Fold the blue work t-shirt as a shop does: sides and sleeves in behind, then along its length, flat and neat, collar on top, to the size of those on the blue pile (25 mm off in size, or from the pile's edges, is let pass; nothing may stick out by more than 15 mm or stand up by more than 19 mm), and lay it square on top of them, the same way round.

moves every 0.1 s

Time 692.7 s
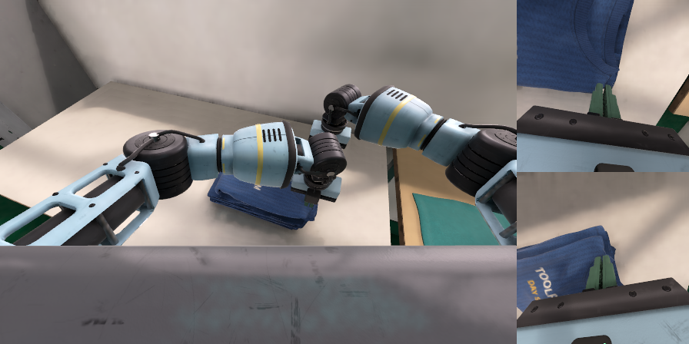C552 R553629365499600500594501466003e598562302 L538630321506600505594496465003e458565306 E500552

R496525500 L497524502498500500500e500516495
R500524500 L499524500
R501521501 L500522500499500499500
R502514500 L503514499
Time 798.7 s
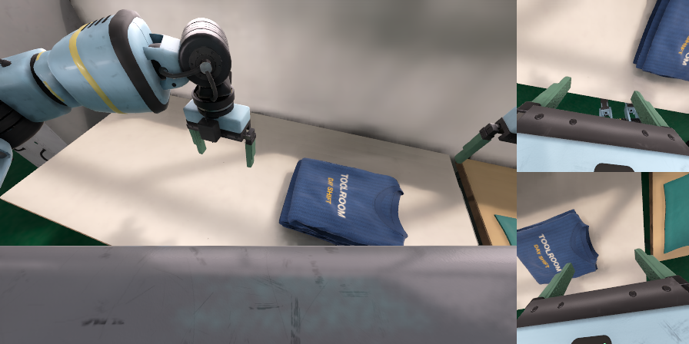C552 R627584319502600503594499466110e646543243 L483584326500600500594500465110e408537306 E500552

hold
hold
hold
hold
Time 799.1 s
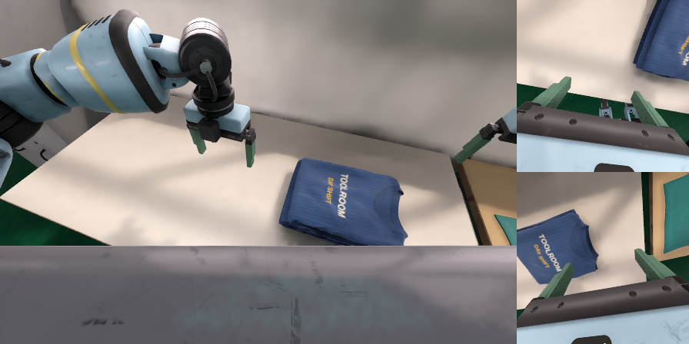C552 R627584319502600503594499466110e646543244 L483584326500600500594500465110e408537306 E500552

done
